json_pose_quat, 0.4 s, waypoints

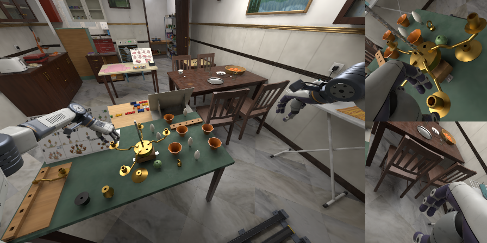R 542 -418 1177, 9 -2 -100, 98 -17 9, 34, tips 14 23 124, 24 71 126, 6 72 125, -10 40 66, -21 39 60. L 602 411 942, 1 0 -100, -5 100 0, 39, tips 15 -20 124, 24 -74 126, 6 -74 126, -10 -40 66, -22 -39 59. Base. Head 0 40. Camera 136 0 1477, 77 0 -64, 0 -100 0
{"right": {"position": [0.542, -0.418, 1.177], "rotation": [0.034, 0.764, 0.644, 0.028], "gripper": 0.034, "thumb": [0.014, 0.023, 0.124], "index": [0.024, 0.071, 0.126], "middle": [0.006, 0.072, 0.125], "ring": [-0.010, 0.040, 0.066], "little": [-0.021, 0.039, 0.060]}, "left": {"position": [0.602, 0.411, 0.942], "rotation": [0.004, -0.025, 1.000, 0.000], "gripper": 0.039, "thumb": [0.015, -0.020, 0.124], "index": [0.024, -0.074, 0.126], "middle": [0.006, -0.074, 0.126], "ring": [-0.010, -0.040, 0.066], "little": [-0.022, -0.039, 0.059]}, "base": [0.000, 0.000, 0.000], "head": [-0.002, 0.693]}

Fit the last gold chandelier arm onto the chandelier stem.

{"right": {"position": [0.541, -0.418, 1.177], "rotation": [0.035, 0.763, 0.645, 0.030], "thumb": [0.015, 0.023, 0.124], "index": [0.024, 0.072, 0.126], "ring": [-0.010, 0.041, 0.065]}, "left": {"position": [0.581, 0.450, 0.982], "rotation": [0.004, -0.306, 0.952, 0.000], "gripper": 0.042, "thumb": [0.015, -0.018, 0.124], "index": [0.024, -0.075, 0.126], "middle": [0.006, -0.075, 0.126], "little": [-0.021, -0.039, 0.059]}}
